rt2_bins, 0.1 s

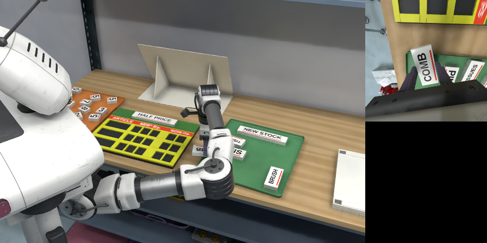R 745 68 952, 1 1 -100, 71 70 1, 45. Base. Camera -7 -773 1801, 51 67 -55, 79 -61 -1

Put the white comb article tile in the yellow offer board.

0 125 135 128 128 128 114 173 128 128 128
